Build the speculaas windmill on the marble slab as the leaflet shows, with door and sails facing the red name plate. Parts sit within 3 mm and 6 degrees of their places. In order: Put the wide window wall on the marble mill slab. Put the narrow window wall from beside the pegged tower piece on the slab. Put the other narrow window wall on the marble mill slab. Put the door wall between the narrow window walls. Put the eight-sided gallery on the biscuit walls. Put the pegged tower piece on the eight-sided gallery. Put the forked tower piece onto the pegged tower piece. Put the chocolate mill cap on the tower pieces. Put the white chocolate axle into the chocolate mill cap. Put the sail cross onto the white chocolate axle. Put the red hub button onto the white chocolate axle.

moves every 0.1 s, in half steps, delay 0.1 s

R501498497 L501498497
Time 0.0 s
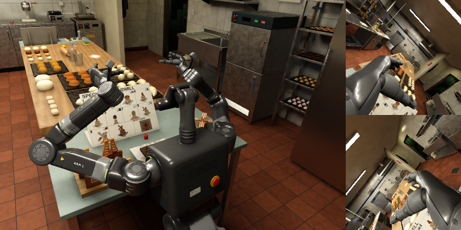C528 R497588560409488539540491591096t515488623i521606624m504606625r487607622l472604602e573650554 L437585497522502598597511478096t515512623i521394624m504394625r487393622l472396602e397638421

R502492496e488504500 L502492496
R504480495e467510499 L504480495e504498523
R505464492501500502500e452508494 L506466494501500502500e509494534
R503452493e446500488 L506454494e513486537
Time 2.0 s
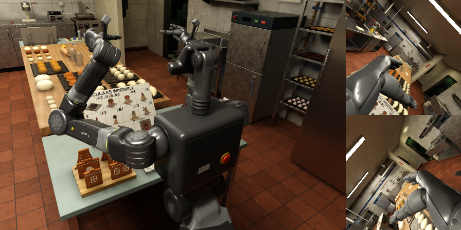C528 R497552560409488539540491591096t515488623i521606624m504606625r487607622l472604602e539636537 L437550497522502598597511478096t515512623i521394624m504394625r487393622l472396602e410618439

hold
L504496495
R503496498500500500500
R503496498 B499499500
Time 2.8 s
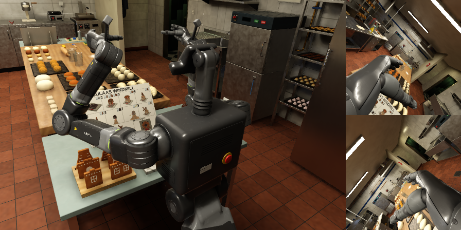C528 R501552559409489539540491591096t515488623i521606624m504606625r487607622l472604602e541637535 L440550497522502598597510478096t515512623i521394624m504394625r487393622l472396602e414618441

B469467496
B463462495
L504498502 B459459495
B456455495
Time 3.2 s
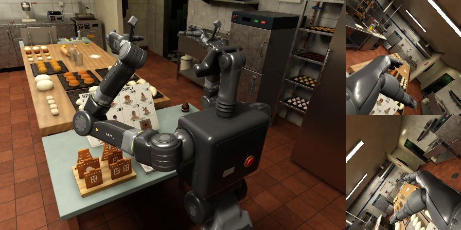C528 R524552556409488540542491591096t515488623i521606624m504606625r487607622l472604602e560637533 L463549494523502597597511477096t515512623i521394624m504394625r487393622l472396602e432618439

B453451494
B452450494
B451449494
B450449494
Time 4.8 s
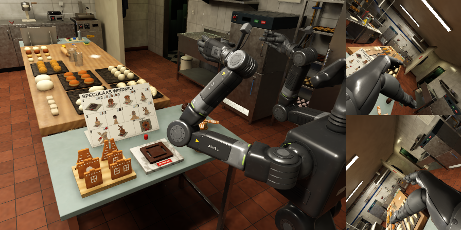C528 R612552541411488545546491588096t515488623i521606624m504606625r487607622l472604602e650637515 L547549483528502596595511472096t515512623i521394624m504394625r487393622l472396602e516619429

hold
hold
hold
hold
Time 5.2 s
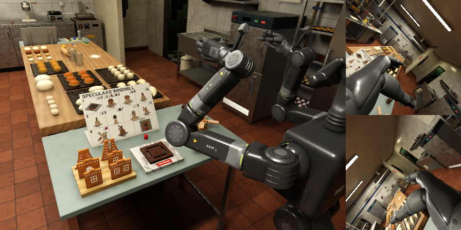C528 R610552542411488545546491588096t515488623i521606624m504606625r487607622l472604602e649637515 L546550483528502596595511472096t515512623i521394624m504394625r487393622l472396602e516618429

hold
hold
hold
Lr500504501
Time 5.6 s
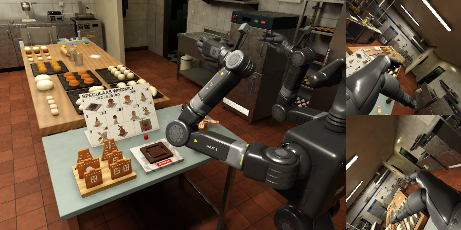C528 R611552542411488545546491588096t515488623i521606624m504606625r487607622l472604602e650637515 L546550483528502596595511472096t515512623i521394624m504394625r487393622l472396602e516618429

Li501500500m501500500r500524499l501512505
Li502500500m502500500r501558481l505543504
Lr502560455l507563481
Li502500500r502540450l506551455
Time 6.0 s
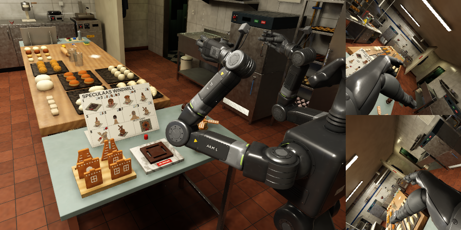C528 R611552542411488545546491588096t515488623i521606624m504606625r487607622l472604602e650637515 L546549483528502596595511472096t515512623i522395624m505394625r487436614l475423609e516618429

Ll502523457
Lr501502488l500503475
Ll500500494
L500494496498500501500t500497501i500507501m500504500r501499495l501500496
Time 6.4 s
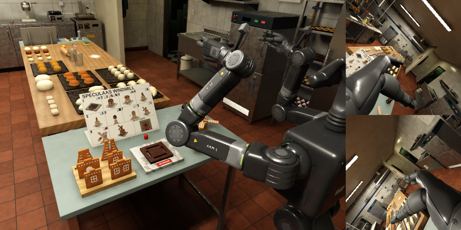C528 R611552542411488545546491588096t515488623i521606624m504606625r487607622l472604602e650637515 L546550483528502596595511472096t515512623i524395624m506394625r490461571l478461563e516618429

L488486488493502504500t500491501i500512501m500509500
L472490480487502510500t500489501i500514501m500512500
L452520471479502515500t500489500i500512500m500512500
L439556469473504521500t500489500i500511500m500512500
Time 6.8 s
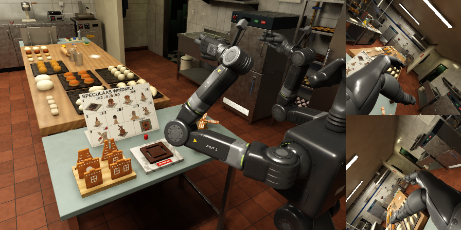C528 R611552542411488545546491588096t515488623i521606624m504606625r487607622l472604602e649637515 L543549481529509595595513470082t515503624i524408626m506404625r490460566l479461560e515616427

L432576469470504523500t500487500i500511500m500512500
R501498497 L435578474468504524500t500486500i500511500m500512500
L441576480465504523500t500488500i500505500m500512500
L446572484465504523500t500491500i500505500m500505500
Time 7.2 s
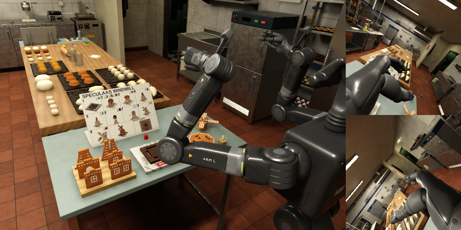C528 R611552542411488545546491588096t515488623i521606624m504606625r487607622l472604602e650637515 L529564475528533590591521464053t515488624i524422626m506419625r490460566l479461560e509625414

L449568484466506525500t500497500i500503500m500505500
L450566486466506525500t500498500i500503500
L451564488464504526500t500498500i500502500m500503500
L450564490464504526500t500501500m501501500
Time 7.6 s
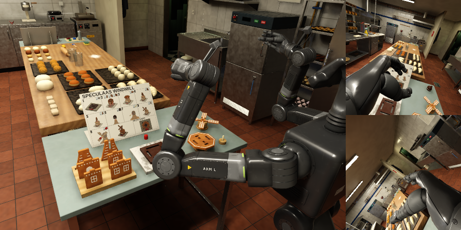C528 R611552542411488545546491588096t515488623i521606624m504606625r487607622l472604602e650637515 L519579472524557579586526455042t515482624i524425626m506425625r490460566l479461560e506630402

L453564491464504526500t500499500
L455560492466504525500
L455560492466504525500
L456560494466504525500
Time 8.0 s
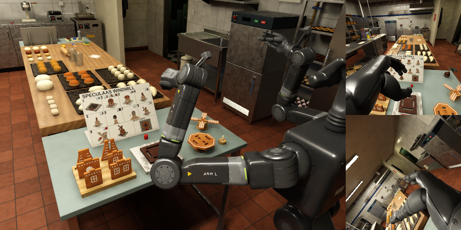C528 R611552542411488545546491588096t515488623i521606624m504606625r487607622l472604602e650637515 L508593470514577562579529447041t515481624i524426626m507426625r490460566l479461560e504632393

L455562495466504525500
L456558496466504525500
L457560495466504525500
L457562495466504525500
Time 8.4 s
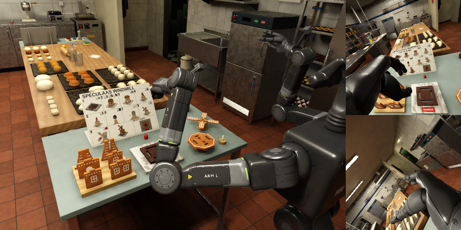C528 R611552542411488545546491588096t515488623i521606624m504606625r487607622l472604602e650637515 L498606469501590543573529437040t515481624i524426626m507426625r490460566l479461560e504632387

L457562495466504525500
L456562496466504525500
L454564497466504525500
L454564497468504524500
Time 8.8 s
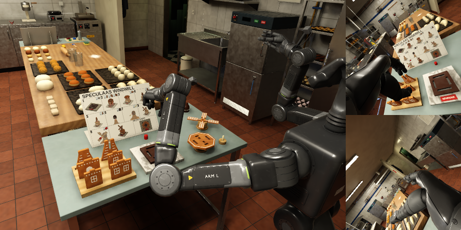C528 R611552542411488545546491588096t515488623i521606624m504606625r487607622l472604602e650637515 L489617467488597523567525430040t515481624i524426626m507426625r490460566l479461560e504632384

L453566496466504525500
L455568495466504525500
L453574496466504525500
L452576494466504525500
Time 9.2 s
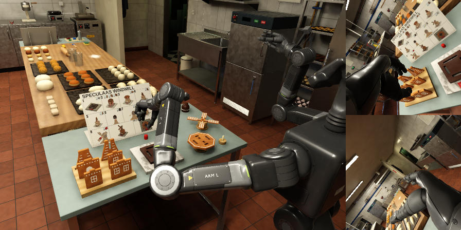C528 R611552542411488545546491588096t515488623i521606624m504606625r487607622l472604602e650637515 L478633466471596499560517422040t515481624i524426626m507426625r490460566l479461560e504634382

L450580495466504525500
L448584494466504525500
L446590493469506526500
L447594490469506526500
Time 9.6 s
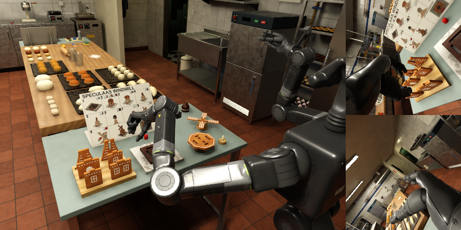C528 R611552542411488545546491588096t515488623i521606624m504606625r487607622l472604602e650637515 L466649464455587479556508418040t515481624i524426626m507426625r490460566l479461560e505637382

L455588487473504521500
L466572490479502515500
L478552490486502511500
L487534494491502508500
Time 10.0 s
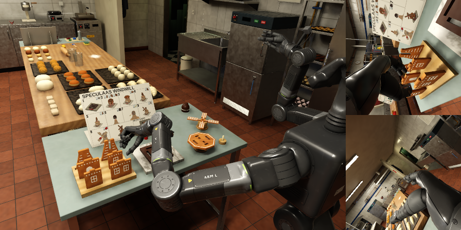C528 R611552542411488545546491588096t515488623i521606624m504606625r487607622l472604602e650637515 L457665462444576466553501415040t515481624i524426626m507426625r490460566l479461560e506641381

L495514496e500498496
hold
hold
hold
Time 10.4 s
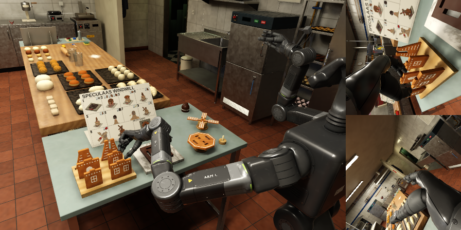C528 R611552542411488545546491588096t515488623i521606624m504606625r487607622l472604602e650637516 L455669461442573464552500415040t515481624i524426626m507426625r490460566l479461560e507642381

hold
hold
L504494500
hold
L504494500
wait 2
L500516496t500495500i500506500m500505500
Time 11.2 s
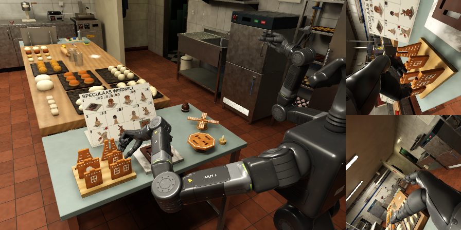C528 R611552542411488545546491588096t515488623i521606624m504606625r487607622l472604602e650637515 L456668461442573464552500415040t515481624i524426626m507426625r490460566l479461560e506642381

L493534492501500502500
L488546488i500506500m500505500
L487544489t500496500i500506500m500505500
L489536490t500496500i500506500m500505500
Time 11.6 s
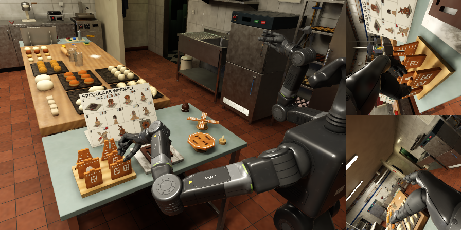C528 R611552542411488545546491588096t515488623i521606624m504606625r487607622l472604602e650637515 L454674460442573464552500415031t515477624i524432626m507430625r490460566l479461560e507643379

L494524494t500496500i500506500m500505500
L498510497t500496500i500506500m500505500
Lt500495500i500506500m500505500
Lt500495500i500506500m500505500
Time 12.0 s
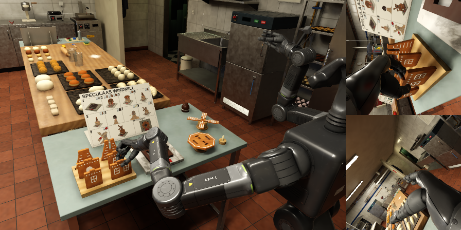C528 R611552542411488545546491588096t515488623i521606624m504606625r487607622l472604602e650637515 L452680459442573464552500415020t515473624i524439626m507436625r490460566l479461560e508645378

Lt499495500i500507500m500505500
Lt499495500i500507500m500505500
Lt500495500i500506499m500506500
Lt500500499i499502499m500506500
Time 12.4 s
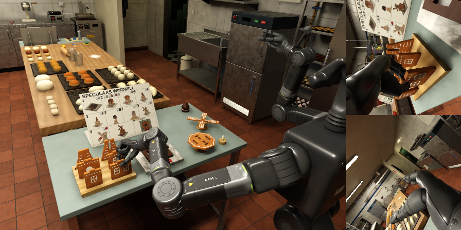C528 R611552542411488545546491588096t515488623i521606624m504606625r487607622l472604602e650637515 L452680459442573464552500415009t515468625i524445627m507442626r490460566l479461560e508645378

Lm500506500
Lt500492498i498506498m499501499
Lt501485497i499508498m499501498r500500497l500500498
Lt501481495i499509497m499502497l501500497
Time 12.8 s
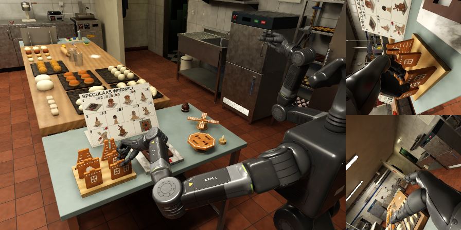C528 R611552542411488545546491588096t515488623i521606624m504606625r487607622l472604602e650637515 L452680459442573464552500415007t515469625i524447626m507447626r490460566l479461560e508645378

L504486500m500505497
L503470498t501485495i497510496r500500497l501499497
L509452511
L521446532r499500497l500500498
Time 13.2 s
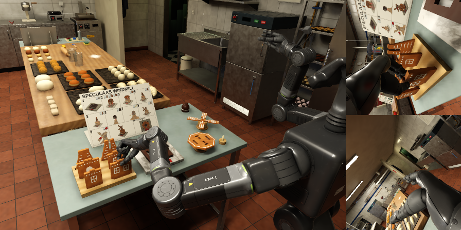C528 R611552542411488545546491588096t515488623i521606624m504606625r487607622l472604602e650637516 L452678459442573464552501415005t515466625i526447626m507446625r491460563l479461557e507644378

L538450559m499506497r499500497l500500498
L549460578
L554472589r500499497l500499498
L555480591e514504592
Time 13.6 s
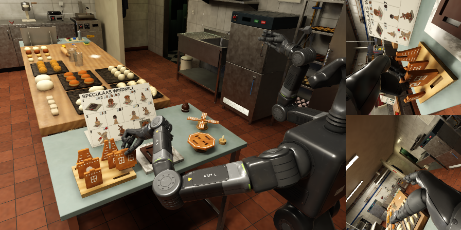C528 R611552542411488545546491588096t515488623i521606624m504606625r487607622l472604602e650637516 L458669468442573465552501415005t514466625i525447626m507445625r490460559l479460554e507644388

L557486592e518500592
L558488593r500499498l500499498
L558492593
L558496593
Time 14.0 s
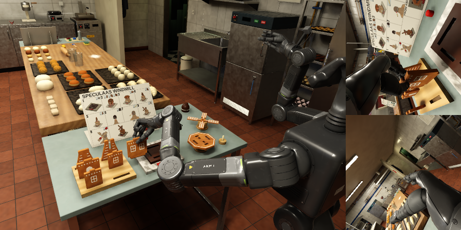C528 R611552542411488545546491588096t515488623i521606624m504606625r487607622l472604602e650637515 L468666486442573464553500415005t514466625i525447626m507445625r490459557l479459552e511645406

L557500592t503485496r500498499
L555506588
L548512576
L537518557
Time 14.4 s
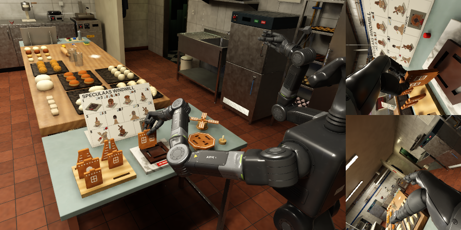C528 R611552542411488545546491588096t515488623i521606624m504606625r487607622l472604602e650637515 L479667505442573464553500415005t515466625i525447626m507445625r490457556l478459551e519645424

L522518533
L510510513
L503502501
hold
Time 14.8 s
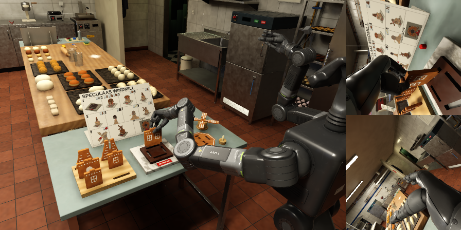C528 R611552542411488545546491588096t515488623i521606624m504606625r487607622l472604602e650636515 L484670513442573464553500415005t515466625i525447626m507445625r490457556l478459551e524645432

hold
hold
hold
L501498497
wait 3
L499504498505492501500
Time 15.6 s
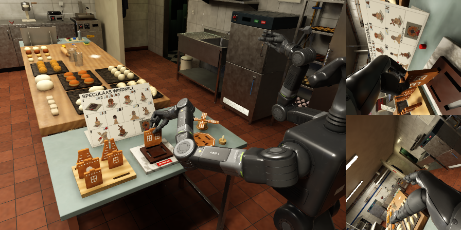C528 R611552542411488545546491588096t515488623i521606624m504606625r487607622l472604602e650637515 L484671513442573464552500415005t515466625i525447626m507445625r490457556l478459551e524645431

L499508498509486504500
L499510498
L502508499504496502500
L501510497
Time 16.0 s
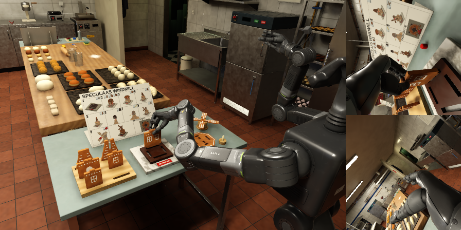C528 R611552542411488545546491588096t515488623i521606624m504606625r487607622l472604602e650637515 L484672513443574464557505418005t515466625i525447626m507445625r490457556l478459551e525646432

L501514497
L501514497
L502514499
L502510499
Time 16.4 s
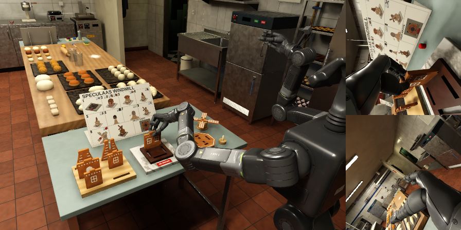C528 R611552542411488545546491588096t515488623i521606624m504606625r487607622l472604602e650637515 L483675513443574464558505418005t515466625i525447626m507445625r490457556l478459551e526648432

hold
hold
hold
hold
L502500499497500502500t502492498i498505499m500503499
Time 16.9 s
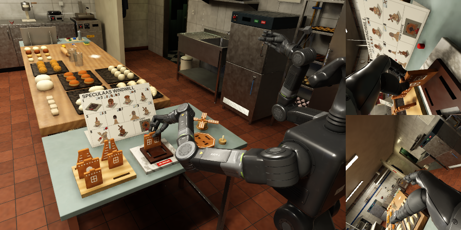C528 R611552542411488545546491588096t515488623i521606624m504606625r487607622l472604602e650637515 L484677513443574464558505419005t514466625i525447626m507445625r490457556l478459551e526648432

L502500499496498505500t501500500i501500500m500500501
Lt500501500i500499500m500499500
Lt500502500i500498500m500498500
Li500495500m500497499
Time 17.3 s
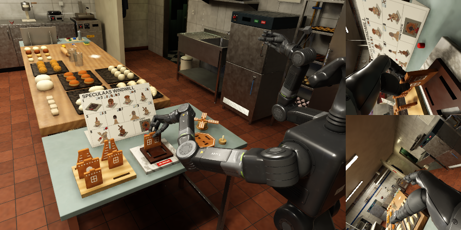C528 R611552542411488545546491588096t515488623i521606624m504606625r487607622l472604602e650637515 L484677513441572462558505419007t514469625i525448626m507445626r490457556l478459551e527648433

Lt501501499i500498499m500496499
Lt501506499i501485499m500492500r500502504l500500502
Li500484497l500501503
Lt500503499i500488499r500502507l501502506
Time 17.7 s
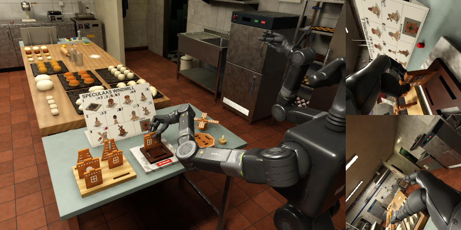C528 R611552542411488545546491588096t515488623i521606624m504606625r487607622l472604602e650637515 L483677513441572462558505419013t515471625i524445626m507440625r490457556l478459551e527648433

Lt500498500i499497500l500501504
Lt500501500i499497501m500495500
L502496499t500507501i500493501m500490500r500500502l500500502
L504488500t500507500r500500502
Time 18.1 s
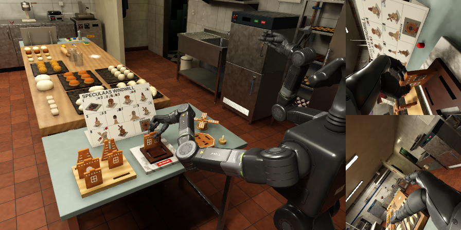C528 R611552542411488545546491588096t515488623i521606624m504606625r487607622l472604602e650637515 L484677513441572462558505419027t515474624i524432625m507433626r490459563l478460556e527648432

L511472503503502498500i500495500
L515458505504502495500r500500502l500500502e492480502
L516448507
L504448500
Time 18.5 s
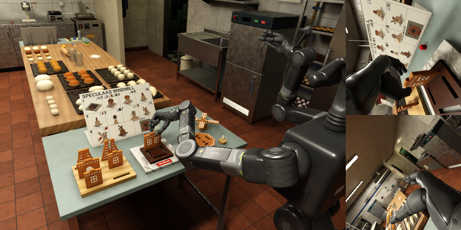C528 R611552542411488545546491588096t515488623i521606624m504606625r487607622l472604602e650637515 L485673514442573464558505418040t515480624i524426625m507425626r490459565l478461558e526647433

L477458477500502500500l501500501
L445468451
L424480432497504499500
L419488427
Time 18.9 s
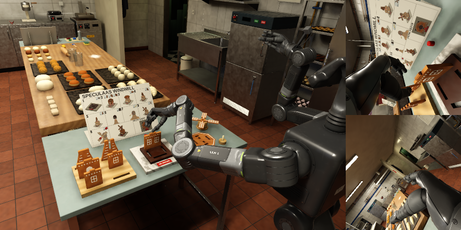C528 R611552542411488545546491588096t515488623i521606624m504606625r487607622l472604602e650636516 L479665509442573465557505418040t515480624i524426625m507425626r490459566l479461560e522643430

L418492426496504498500
L418494426497504499500
L422498425497504499500e466490432
L424502424497504499500
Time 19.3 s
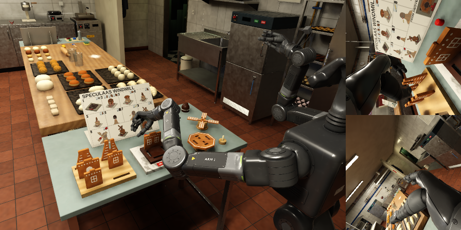C528 R611552542411488545546491588096t515488623i521606624m504606625r487607622l472604602e650637515 L463664494442573465554503416040t515480624i524426625m507425626r490459566l479461560e514643417

L427506425497504499500
L437514430
L455522445499502498500
L473522463
